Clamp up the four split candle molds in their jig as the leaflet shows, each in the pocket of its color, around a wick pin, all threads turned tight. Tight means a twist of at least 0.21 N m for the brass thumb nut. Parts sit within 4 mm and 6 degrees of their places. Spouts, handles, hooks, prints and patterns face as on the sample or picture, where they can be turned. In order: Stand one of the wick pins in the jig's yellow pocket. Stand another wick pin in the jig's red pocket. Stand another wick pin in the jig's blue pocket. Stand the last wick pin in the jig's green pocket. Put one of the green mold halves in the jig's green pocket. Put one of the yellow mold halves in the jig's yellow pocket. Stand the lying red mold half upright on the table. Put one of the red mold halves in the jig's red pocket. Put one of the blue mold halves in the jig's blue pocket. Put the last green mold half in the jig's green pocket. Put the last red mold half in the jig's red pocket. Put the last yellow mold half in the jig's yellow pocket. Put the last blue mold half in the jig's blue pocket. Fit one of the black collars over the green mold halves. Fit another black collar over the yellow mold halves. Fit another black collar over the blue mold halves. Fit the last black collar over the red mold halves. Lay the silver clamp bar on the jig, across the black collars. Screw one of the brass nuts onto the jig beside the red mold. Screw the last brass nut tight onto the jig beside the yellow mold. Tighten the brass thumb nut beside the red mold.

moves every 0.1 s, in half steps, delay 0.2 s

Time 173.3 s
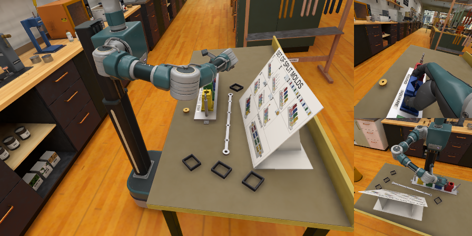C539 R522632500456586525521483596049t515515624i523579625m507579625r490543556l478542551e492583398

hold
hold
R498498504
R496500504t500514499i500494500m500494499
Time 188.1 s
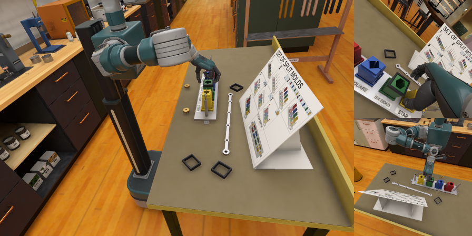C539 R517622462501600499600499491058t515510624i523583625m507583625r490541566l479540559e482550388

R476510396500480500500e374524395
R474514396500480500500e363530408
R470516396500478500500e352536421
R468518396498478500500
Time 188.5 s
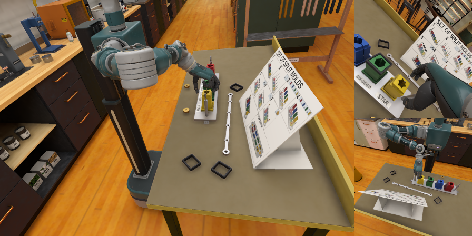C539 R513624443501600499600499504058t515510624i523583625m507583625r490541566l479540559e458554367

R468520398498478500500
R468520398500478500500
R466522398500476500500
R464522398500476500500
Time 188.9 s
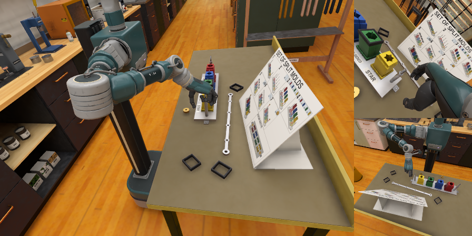C539 R507627422501600499598499519058t515510624i523583625m507583625r490541566l479540559e428563356

R464522398498476500500
R464524398498476500500
R466526398498476500500
R466528400500476500500
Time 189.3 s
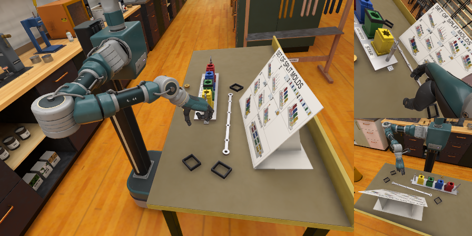C539 R499633398501600499593499536058t515510624i523583625m507583625r490541566l479540559e403573357

R466532402500476500500
R467540410498476500500
R470546424498480500500
R480544449498486500500
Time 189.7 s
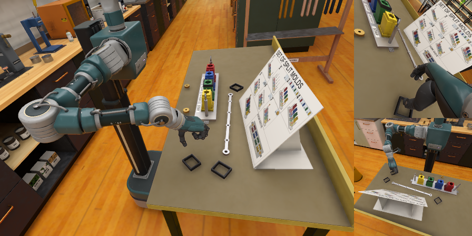C539 R494639380501600500587499549058t515510624i523583625m507583625r490541566l479540559e393577360

R490538473
R495522492498496500500
hold
hold
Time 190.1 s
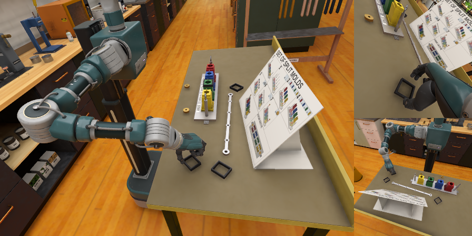C539 R491647373500600499584500554058t515510624i523583625m507583625r490541566l479540559e393576360

hold
R500498502
R500500502
R500510502
R500522502
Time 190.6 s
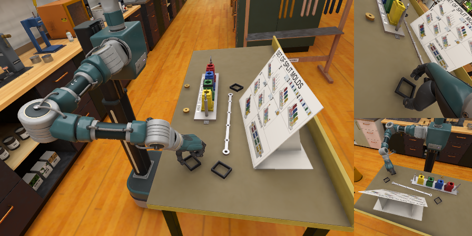C539 R491647373501600499584500555058t515510624i523583625m507583625r490541566l479540559e393576359

R498528504
R498526504
R498516504
hold
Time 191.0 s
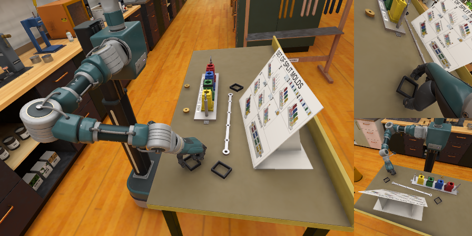C539 R492652373500600499584500555058t515510624i523583625m507583625r490541566l479540559e395576359

hold
R498498502
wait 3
R500496504
hold
hold
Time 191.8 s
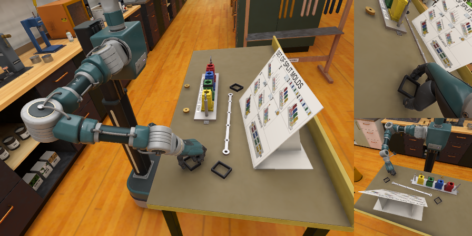C539 R492653373501600499584500555058t515510624i523583625m507583625r490541566l479540559e395576359

hold
R498502502t500506500i500494500m500494500
R498504502t500511500i500489500m500490500
Rt500505500i500498500m500498500
Rt500499500i500499500m500499500
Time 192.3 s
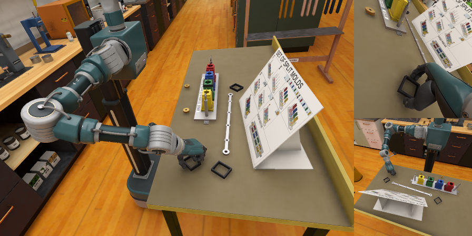C539 R492653373501600499584500555047t515515624i523578625m507578625r490541566l479540559e396576359

Rt500505499i500497499m500497499
Rt501512498i500493499m500493498r500500497l500500498
Rt501518497i499491499m499491498
Rr500500497l501500497
R498490502t501517497i499491499m500491498r500500497
R500480502m500491498l501501498
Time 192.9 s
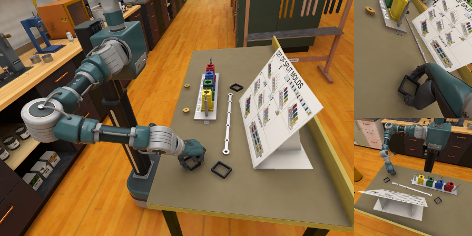C539 R492653373501600499584500555044t515517624i524576625m506576625r490541563l478540557e396576359

R500466502r500500497l500500498
R498460504
R498470504r500500497l500500498
hold
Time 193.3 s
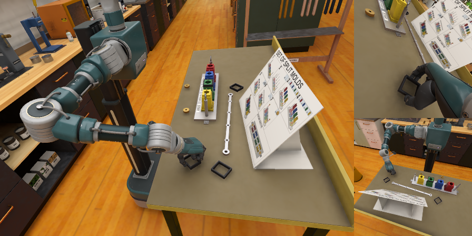C539 R492649373501600499584500555043t515517624i523576625m506575625r490541560l479540555e394576359

R500496502r500501498l500501498
hold
hold
R501492514500490500500r499501499l500501499
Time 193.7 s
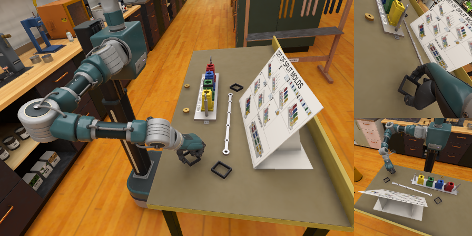C539 R492646373501600499584500555043t515517624i523576625m506575625r490541557l478541552e393576359

R506484528500478500500
R514472549500458500500
R517462567500444500500t500517497r500501499
R520452583500430502500
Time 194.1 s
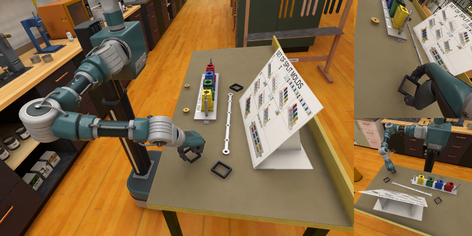C539 R493643377501600499575500566043t515517624i523576625m506575625r490542557l478542551e397575358

R523448589500424502500
R523448591500422502500
R523448592502422500500
R523448592502422500500
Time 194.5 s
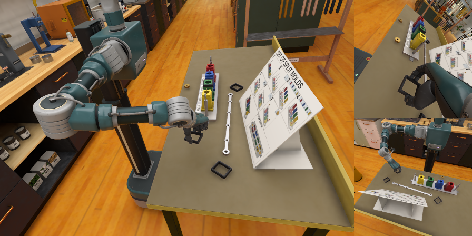C539 R498632396500600498527502596043t515517624i523575625m506575625r490543556l478542551e414570356

R523448592500422502500e619464513
R523450592500422502500e624456525
R525450592500422500500
R523452592500422500500
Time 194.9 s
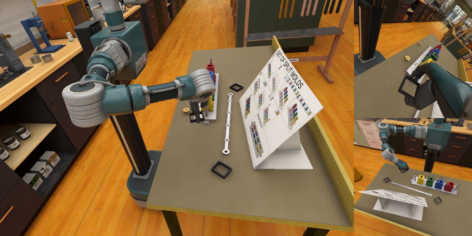C539 R502624412500600498479502598043t515517624i523575625m506575625r490543556l478542551e438562358

R525456594500422500500
R527466596498422500500e626474571
R532476598498422500500e625478585
R534494600498422500500e620486597
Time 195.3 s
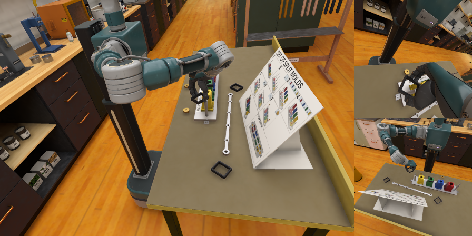C539 R508615431501600498431502573043t515517624i523575625m506575625r490543556l478542551e463556369

R534510598500424500500e610504602
R526534582500436500500e587518590
R519552561500452500500e564526571
R509554533500474500500e537526543
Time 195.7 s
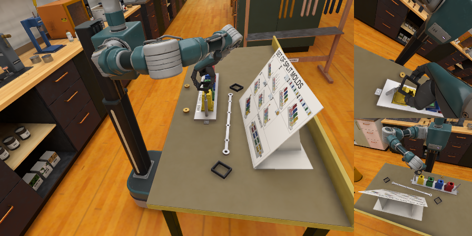C539 R514617450501600497404502529043t515517624i523575625m506575625r490543556l478542551e485556389

R503540514500488498500t502517497
R498522504500498498500
hold
hold
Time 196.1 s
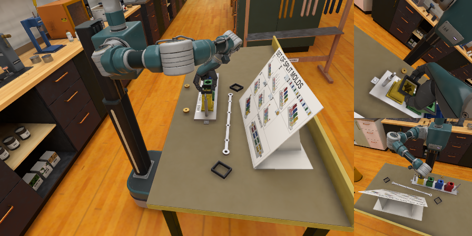C539 R516625454502600498401502517043t515517624i523575625m506575625r490543556l478542551e489560394

hold
R498500502
R498502500500502500500
R498504500
R498506502
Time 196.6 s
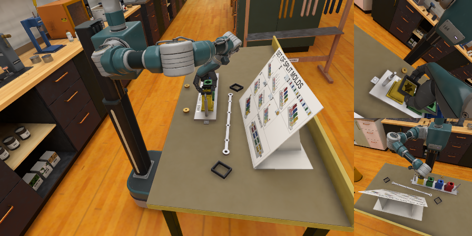C539 R515626454502600498402502518043t515517624i523575625m506575625r490543556l478542551e489560394

R498512502
R498518502
R498514502
hold
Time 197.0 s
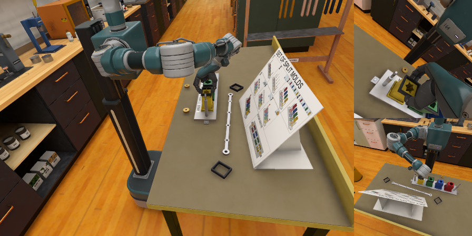C539 R515629454502600498402502518043t515517624i523575625m506575625r490543556l478542551e490561394

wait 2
R498500502t501509499i500496499m500496499
R498502502t500501500i500500501m500499500
Rt500499500i500501500m500501500
R498502502t500499500i500501500m500502500
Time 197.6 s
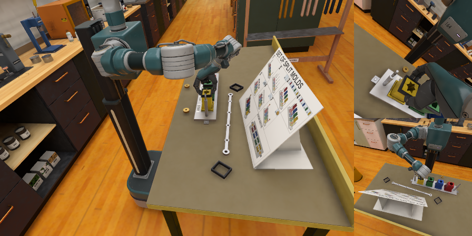C539 R515629454502600498402502518045t515516624i524576625m506576625r490543556l478542551e490562394

Rt500498500i500502500m500502500
Rt500498500i500503500m500503500
Rt500495500i500506500m500505500r500500503l501498502
Rt500496500r500499504l500499503
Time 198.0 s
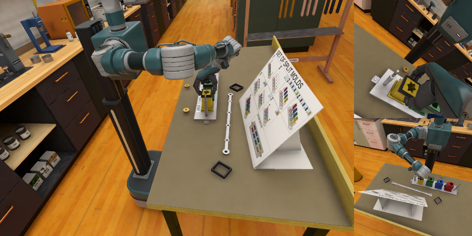C539 R515629454502600498402502518051t515513624i524579626m506579625r490543556l478542551e490562394

Rm500503500r500498507l500498506
R498496502
R498484500r500501503l500500503
R498470494500506500500r500500502l501500502
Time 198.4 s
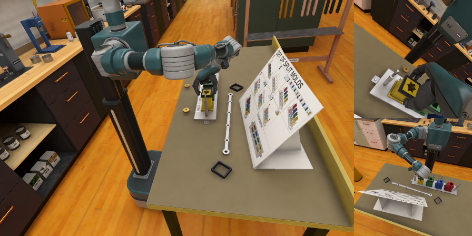C539 R515629454502600498402502518058t515510624i524583626m506583625r490541563l478539557e490562394

R494464470500520500500r500500502e473478468
R487466441500536500500r500499502e451478442
R485480413500550500500l500500501e430492419
R484496399500560500500e415504412
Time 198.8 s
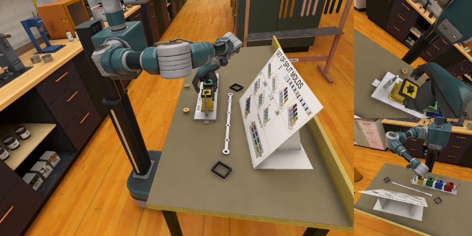C539 R515623448502600497405502530058t515510624i524583626m506583625r490541565l479539559e484558388

R488508395500566500500e409514417
R492514396500568500500e404512425
R498518396500572500500e409520437
R502520396500574500500e412520447
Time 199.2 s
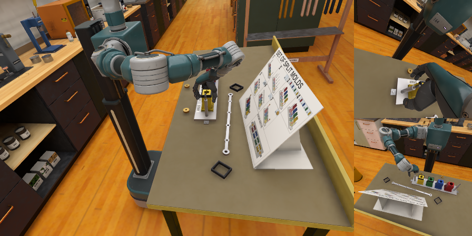C539 R512624427501600498427502568058t515510624i524583626m506583625r490540566l478539559e466560371

R504522395500574500500e412518455
R506524397500574500500e415520462
R508522397500576498500e423522470
R508524397500576498500e426518476
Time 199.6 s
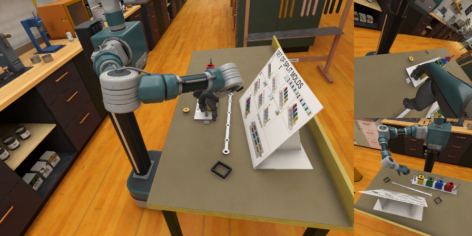C539 R514628405500600499470501595058t515510624i524583626m506583625r490540566l478539559e449563361

R508524397500576498500e432516481
R508526397500576500500e441514486
R508530399498574500500
R508532401498572498500
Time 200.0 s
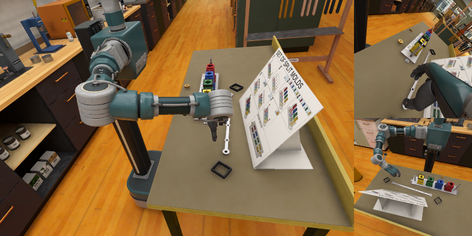C539 R516634384500600500523500597058t515510624i524583626m506583625r490540566l478539559e434567357

R505540413498564498500
R504546427498554498500
R502544454498536498500
R502534478498520498500
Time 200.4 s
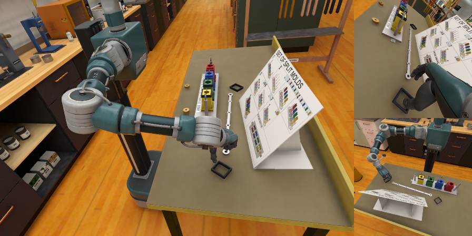C539 R518642366500600500563500578058t515510624i524583626m506583625r490540566l478539559e427570356

R500520496
hold
hold
R498496502
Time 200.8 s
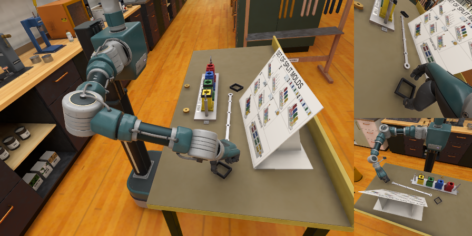C539 R518647362501600499570500572058t515510624i524583626m506583625r490540566l478539559e426571356

hold
R498504502
R498516504
R498526504
R500528502
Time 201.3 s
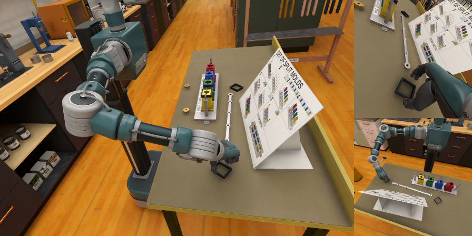C539 R518648362501600499570500572058t515510624i524583626m506583625r490540566l478539559e427572356

R498520502500500500500
R498508502
hold
R498498502
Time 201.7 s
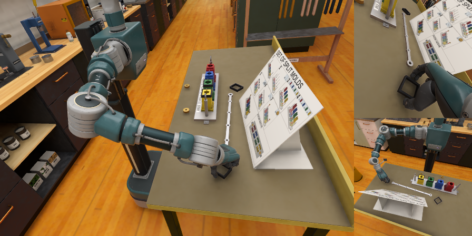C539 R518652362501600499570500572058t515510624i524583626m506583625r490540566l478539559e428573356

Re508496499
hold
hold
R498502502t500503500i500498500m500497500
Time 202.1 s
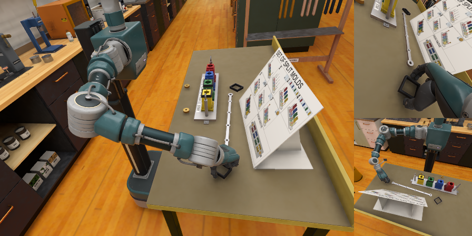C539 R518652362501600499570500572058t515510624i524583626m506583625r490540566l478539559e429572356

R498504502t500509500i500492500m500492500
Rt500502500i500499500m500499500
Rt500507500i500496500m500497500r500500499l501500499
Rt501514498i500493499m500494499r500500497l501500497
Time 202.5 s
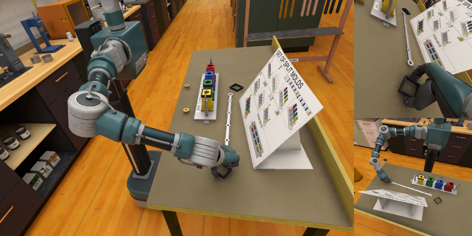C539 R518653362501600499570500572050t515515624i524580626m506579625r490540566l478539559e429572356

Rt501518497i499491499m500491498
Rr500500497l501500497
R498498502t501516497i499491499m499490498r500500497l501500498
R498490502t501516497l500500498
R498480502r500500497l500500498
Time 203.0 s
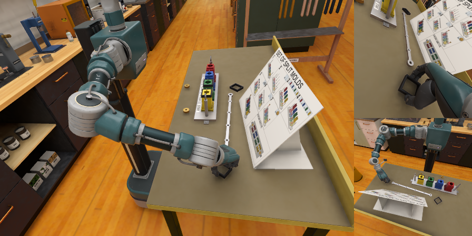C539 R518653362501600499570500572043t515519624i523577625m506577625r490540562l479539556e429572356

R498466504m500491498l500500498
R498460504r500501497l500501498
R500468504
hold
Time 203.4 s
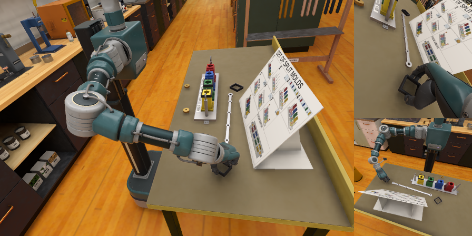C539 R518648362501600499570500572043t515518624i523577625m506577625r490540558l479540553e427571356

Rr499501499l500501499
hold
hold
R499492518500492500500t500517497r500501499l500501499
R503486538500482500500
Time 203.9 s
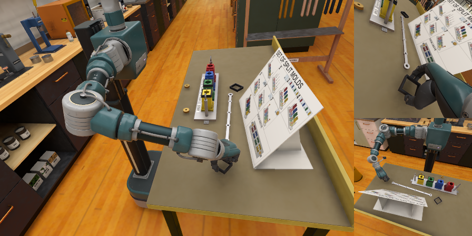C539 R518646362501600499570500572043t515518624i523577625m506577625r490542557l478541552e427571356

R509474567500468500500
R513468591500458500500e541484507
R516462605500452500500
R515460611500448500500
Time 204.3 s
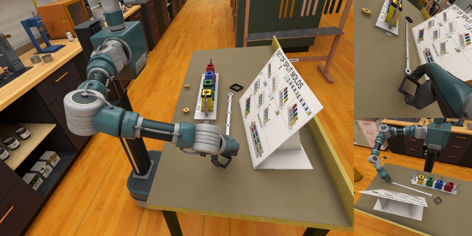C539 R519643371501600499558500582043t515518624i523577625m506577625r490542556l478542551e431570356

R515460613500446500500
R515460613500446502500
R515460613500446502500e576480524
R515460615500446500500e581480530
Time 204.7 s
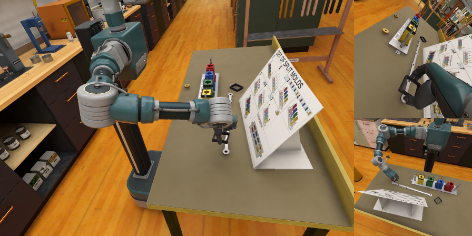C539 R523635393501600499525501597043t515518624i523577625m506577625r490542556l478542551e443566359

R515460615500446500500e585478538
R515462613500446500500e586484544
R513462611500446500500e584480550
R511462614502448500500e587484558
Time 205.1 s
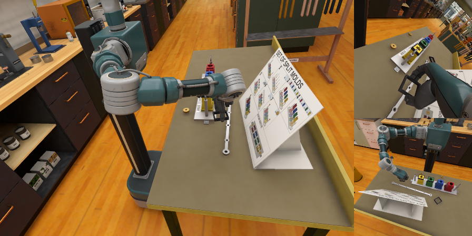C539 R526628415500600499488501599043t515518624i523577625m506577625r490542556l478542551e459562366

R509462616502448500500e587486566
R507466616500448500500e584490572
R505468616500448500500e580486580
R501472618500448500500e577486588
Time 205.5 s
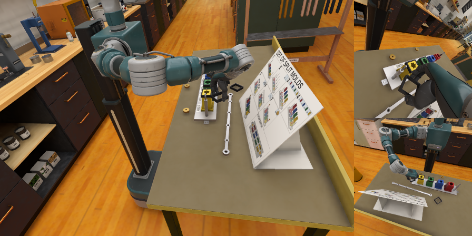C539 R528620438501600499452501588043t515518624i523577625m506577625r490542556l478542551e476558379

R497478619500448500500e571492593
R493484619500450500500e568498599
R489488619500452500500e560502602
R487494619500452500500e555504610
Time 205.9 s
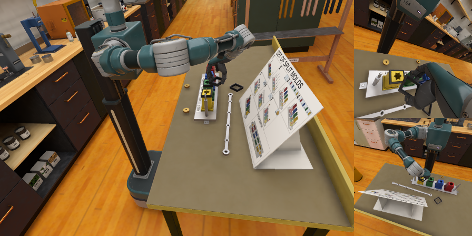C539 R528615461501600499424501565043t515518624i523577625m506577625r490542556l478542551e491556397

R487502619500452498500e549508619
R487512617500452498500e542514623
R488528603500458500500e533534612
R490544583500466500500e525566590
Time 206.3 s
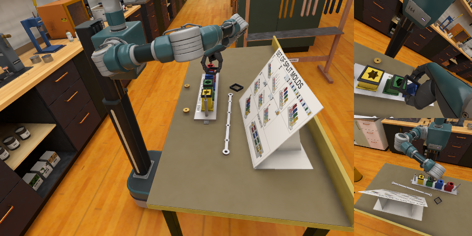C539 R526615485501600499407502536043t515518624i523577625m506577625r490542556l478542551e500557420

R494550549500480500500e514572553
R496542520e506562520
R496524502500498498500
hold
